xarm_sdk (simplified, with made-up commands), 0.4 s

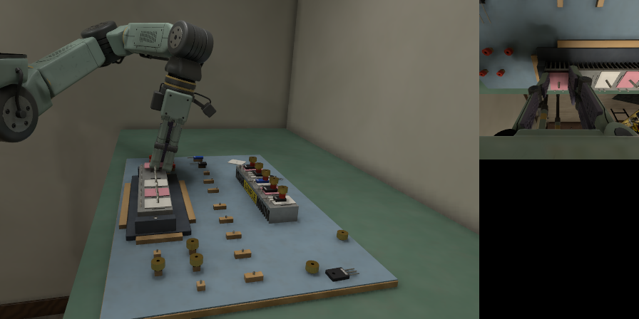R 502 -137 74, -23 9 -97, -38 -93 0, 33. Base. Camera 214 -783 292, 58 76 -29, 80 -60 5
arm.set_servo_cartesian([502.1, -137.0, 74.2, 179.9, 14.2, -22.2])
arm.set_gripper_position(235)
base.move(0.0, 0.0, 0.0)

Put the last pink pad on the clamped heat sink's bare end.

arm.set_servo_cartesian([501.9, -137.0, 73.1, 179.9, 14.2, -22.2])
arm.set_gripper_position(307)
base.move(-0.2, 0.0, 0.0)
